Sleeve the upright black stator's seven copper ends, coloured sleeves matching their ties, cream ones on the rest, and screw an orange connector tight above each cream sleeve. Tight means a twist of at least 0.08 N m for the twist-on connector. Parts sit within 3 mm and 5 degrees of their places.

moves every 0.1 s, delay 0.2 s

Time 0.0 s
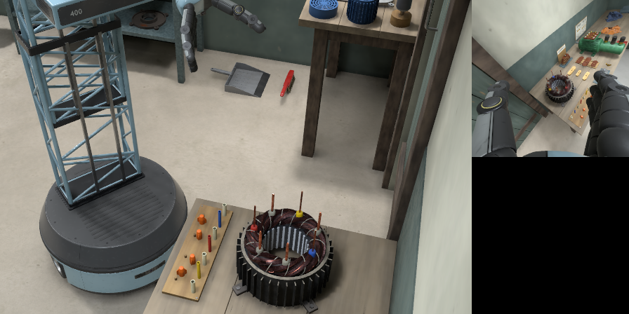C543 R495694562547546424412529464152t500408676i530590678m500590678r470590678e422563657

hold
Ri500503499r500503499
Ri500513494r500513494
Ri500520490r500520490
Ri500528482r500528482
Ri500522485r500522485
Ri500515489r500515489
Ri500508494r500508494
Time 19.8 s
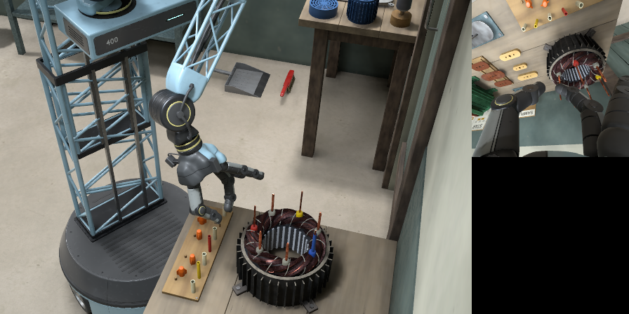C543 R487767491538590479558494582018t500478676i530623659m500520677r470625657e509626575

R475544501501495501500e498539469
R483546500500495500500e500542473
R491545500500495500500e502542479
R496540499500495501500e501536484
R499534499e501529489
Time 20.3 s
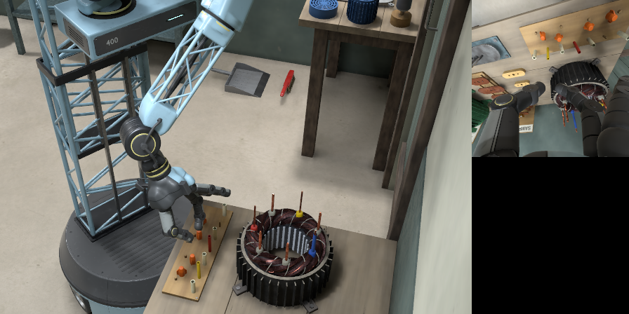C543 R475790492539590484550494587018t500478676i530623659m500520677r470625657e509646560

R501528499500498500500
R502522500
R502517499
R501510500
R500505500
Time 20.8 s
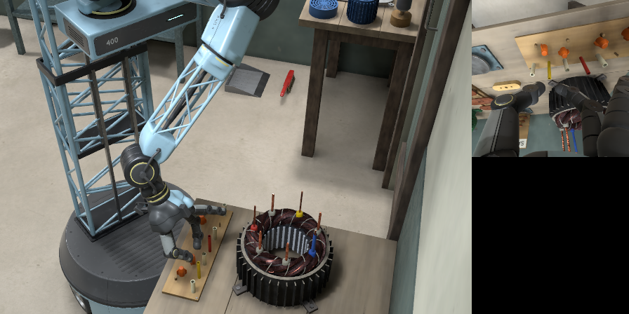C543 R475803492539591486546494589018t500478676i530623659m500520677r470625657e509658555

hold
hold
hold
R502503500
R503508499
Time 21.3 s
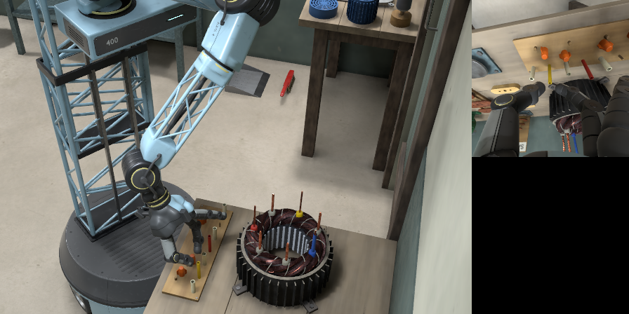C543 R475805491539591485546494588018t500478676i530623659m500520677r470625657e508659555

R504513498
R503515498499500501500
R504514498
R504512499t500501500i500502498
R503509499t500504500m500496500
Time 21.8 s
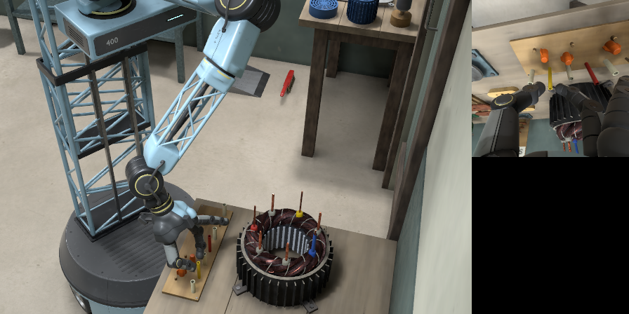C543 R477811491539591485546495589018t500478676i530623659m500520677r470625657e509664554

R501505499
Rt500504501i500502498m500496501
R500500500t500504500m500496500
Rt500504500m500496500
Rt500505500m500495500
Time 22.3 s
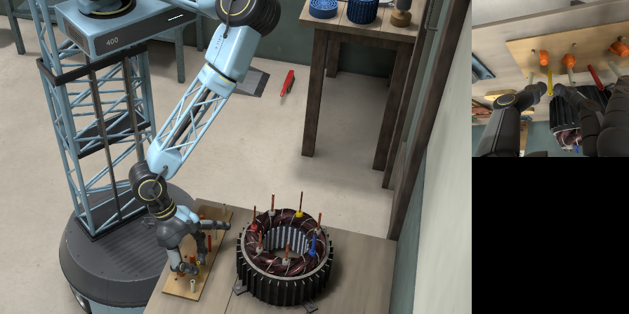C543 R478814490539591485546495589009t500483676i530622660m500515678r470625657e509666554

Rt500505500m500496500
Rt500502499m500497499r500499501
Rt500504498i500500499m500493496r500495504
Rt500506496i500495504m500488494r500493506
Ri500492506r500493506
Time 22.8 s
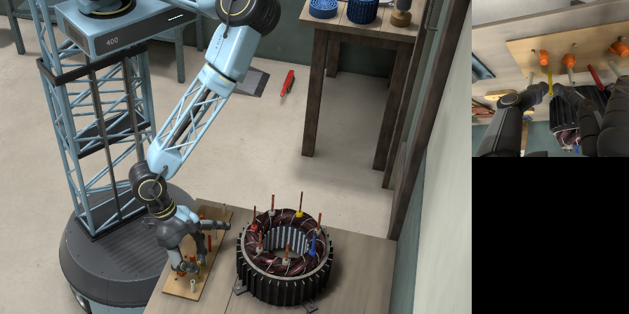C543 R478814490539591485546495589005t500485676i530620661m500513678r470622659e509666554

Rt500507497i500493505m500489496r500492506
Ri500495503r500492506
Ri500499501r500492506
Rr500492505
R500499500i500503498r500492505
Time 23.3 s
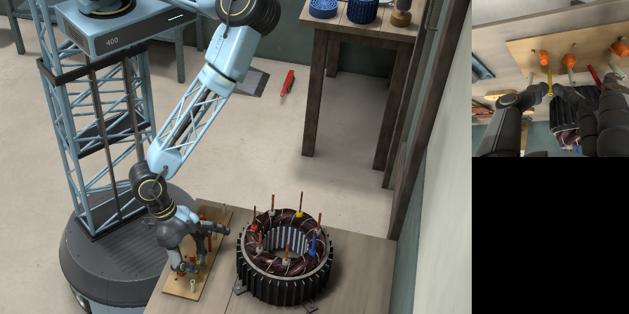C543 R478814490539591485546495589004t500485675i530606672m500512677r470611668e509666554

R500492500r500492505e502496503
R500482500r500492504e502489505
R500471500500501500500
R500464501
R500455500500502500500r500495502
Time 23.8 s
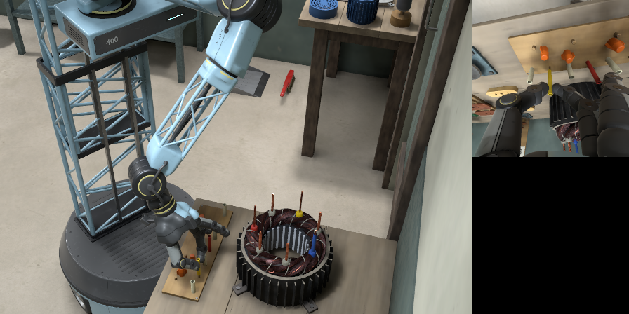C543 R478807490539591484547495588004t500485675i530606672m500512677r470600674e510661556

R501449501e498456516
R504445502500502500500e499455521
R508445503500502500500e498454524
R512446504501502500500e497454527
R515448506501502500500e497456530
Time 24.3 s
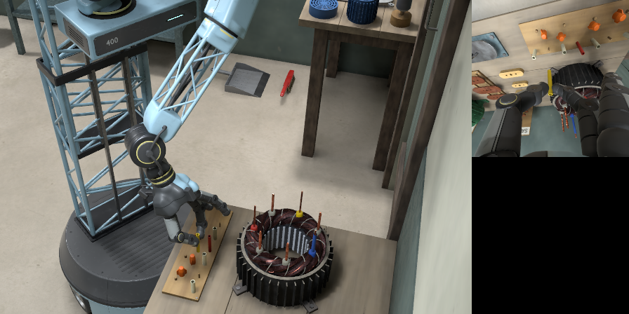C543 R480781491538591483550496587004t500485675i530606672m500512677r470595676e509638565

R521451509500502500500e498458535
R528455512500502500500e499461539
R535462514500502500500e501468542
R542469516500502500500e503474543
R546479518500502500500e505481541
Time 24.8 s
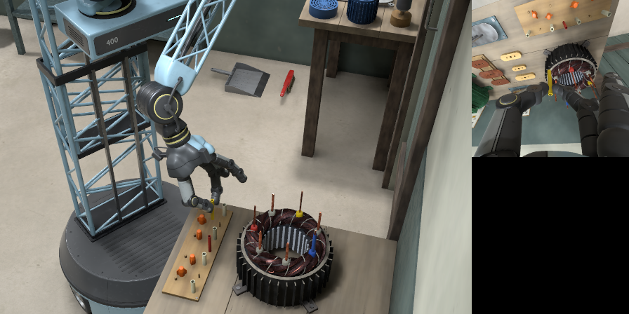C543 R494755497538591481553495584004t500485675i530606672m500512677r470595676e509617584

R549487519500502500500e507488539
R551494520500502500500e508494536
R552498520501502499500e509498534
R551500521500502499500
R548502520500502500500
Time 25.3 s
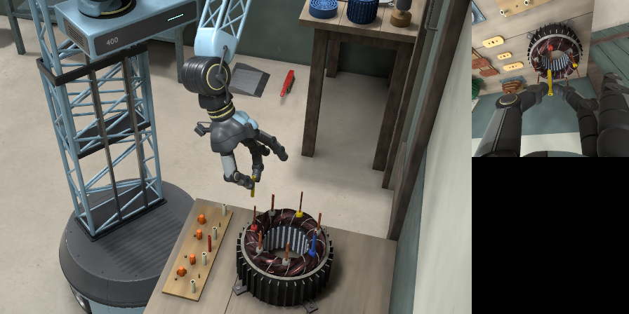C543 R518750506537591480556495582004t500485675i530606672m500512677r470595676e512611605

R544502518
R538504515500501500500
R532505512500501499500e508507517
R525507510500501499500
R516509507
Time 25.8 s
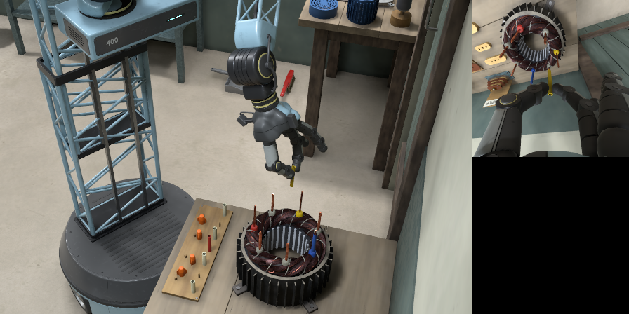C543 R541752515536591479559495581004t500485675i530606672m500512677r470595676e516613617

R508510503
R502508501500500500500
R501505500
hold
hold
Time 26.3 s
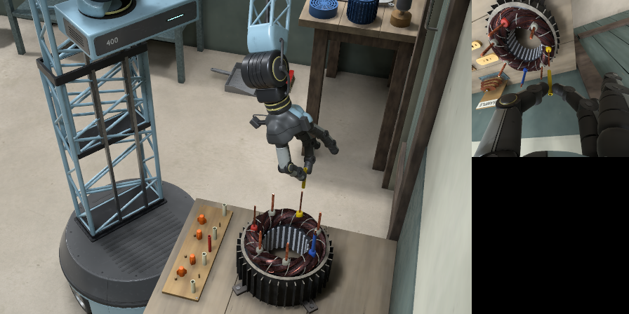C543 R544756517536591479559495580004t500485675i530606672m500512677r470595676e518616618

hold
R499500500
R499503500501500500500
R498504499
R498505499502500500500
R499504499
R500504499
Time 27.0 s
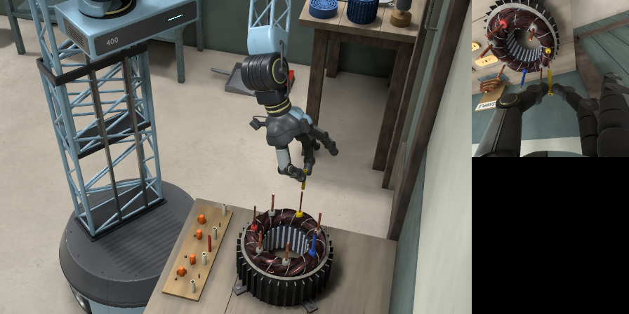C543 R544757517536591481559493580004t500485675i530606672m500512677r470595676e519617616

R500505500
R500505501
R500505500
R500505500
R499504500
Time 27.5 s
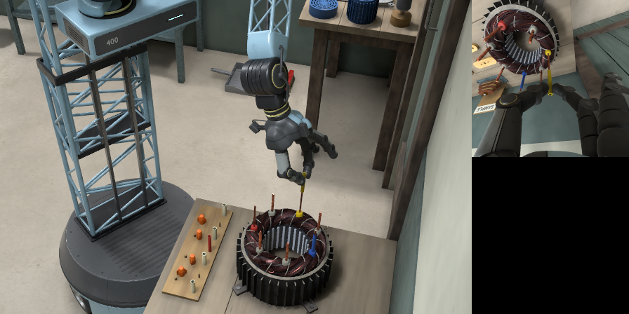C543 R544760516537591481559493580004t500485675i530606672m500512677r470595676e520619615

hold
hold
hold
hold
R500505500
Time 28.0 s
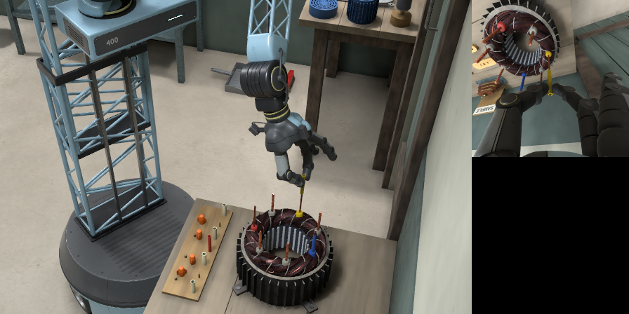C543 R544761516537591481559493580004t500485675i530606672m500512677r470595676e520619615

R500511500
R500518500
R501521500500500499500e509518496
R500523500
R500523500
R499521500
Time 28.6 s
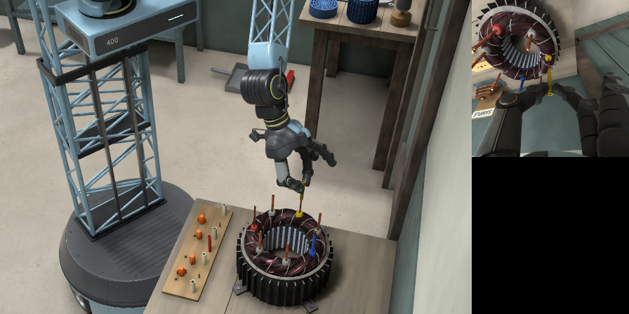C543 R544770517537591481559492580004t500485675i530606672m500512677r470595676e523627613

R500517500
R500512500
R500508500t500505499i500502499m500491497
R500505500t500502499i500501500m500497499
R500503500t500499500m500501500
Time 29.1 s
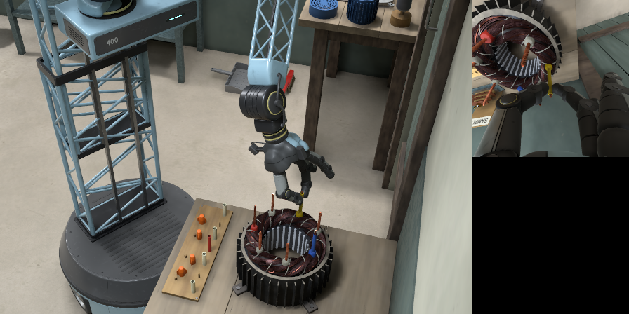C543 R544778517537591481559492580004t500485675i530606672m500512678r470595676e526633610

hold
R500501500t500499500m500501500
Rt500499500m500501500
Rt500497500m500503500
Rt500494500i500507496m500506500r500510495
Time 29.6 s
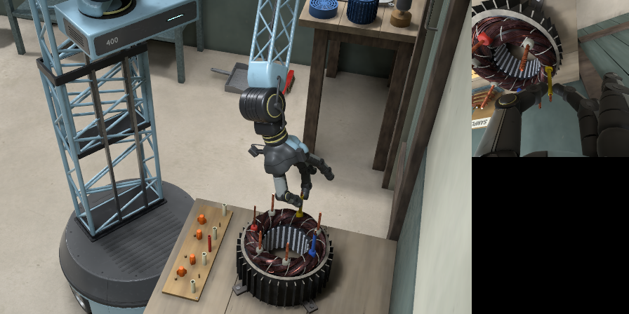C543 R544779517537591481559492580007t500484676i530605672m500514678r470595676e526633610

Rt500494500i500508495m500505500r500519489
R500494500t500496500i500514490r500520488
R500486500i500514489r500519488e497490505
R498476500i500510492e494483508
R496469500500501500500i500507494r500509493
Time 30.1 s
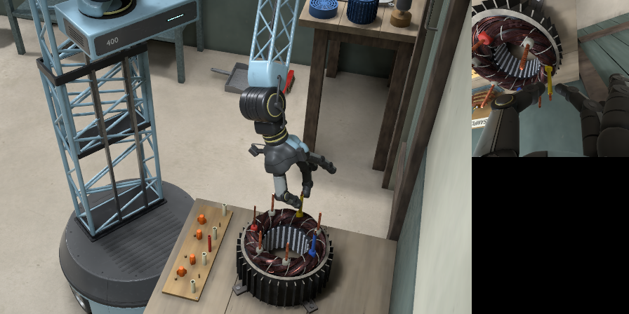C543 R544775517537591481559493580018t500478676i530619662m500519678r470618663e525631611

R482470500500502501500
R465476500500503501500
R453485500500504500500
R449491500500504500500i500501499r500501499e492488493
R448496500500504501500e495494492
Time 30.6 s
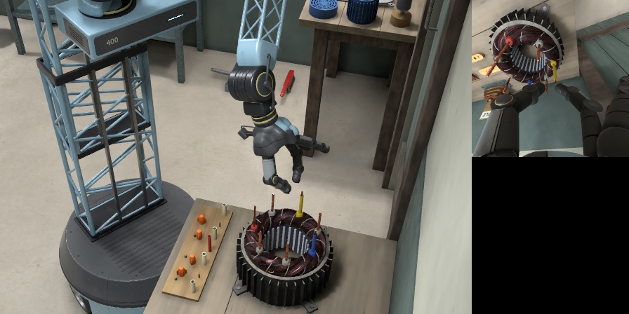C543 R529763517536591479563493577018t500478676i530624658m500519678r470624658e519619613

R448499501500503501500e496497489
R449502500500503501500e496500485
R448505499501504501500e498504482
R451513499501504501500
R454521499500504501500
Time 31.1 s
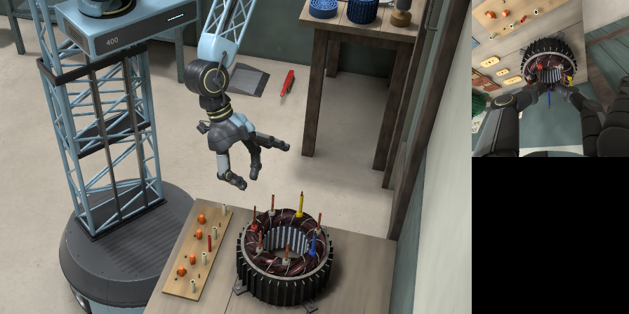C543 R504763517534591477567494574018t500478676i530625657m500519678r470624657e517618606

R461531498500503501500
R467539498500503501500e512542472
R476544497500504501500e514548476
R485547497500504500500e513549479
R492545497499503500500
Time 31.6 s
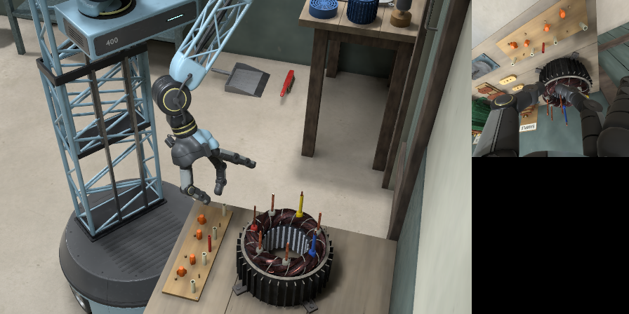C543 R485780516531592475572494569019t500478676i530625657m500519678r470624657e522636592

R496541497499503501500
R499534498
R501529499500501500500
R501523499
R502517498e504518499
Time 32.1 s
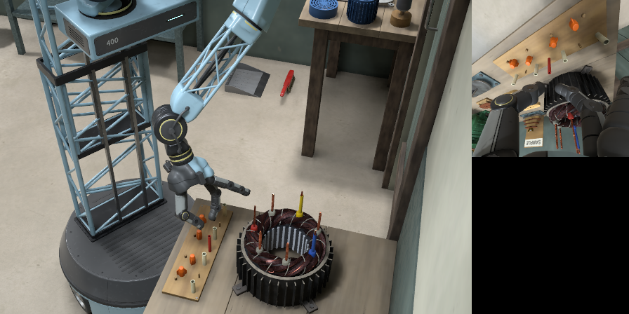C543 R483800514530592473575495566019t500478676i530625657m500519678r470624657e525655585

R501510500
R501505500
hold
hold
hold
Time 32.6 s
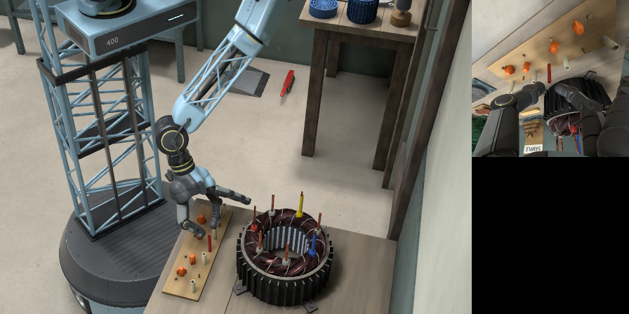C543 R483806514530592473575495566019t500478676i530625657m500519678r470624657e526660584

hold
R500505499
R501511498500501500500
R502516497
R503517497t500501500m500499500
R502514498t500505500m500495500
R501509499
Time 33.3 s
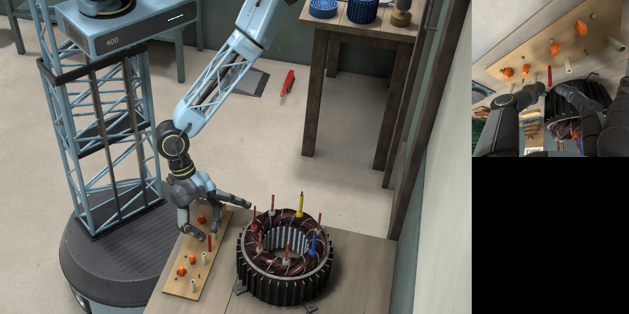C543 R484810513530592473576495565019t500478676i530625657m500519678r470624657e527665583

Rt500505500m500495500
Rt500505500m500495500
Rt500505500m500495500
Rt500505500m500495500
Rt500501499i500499501m500496498r500499501
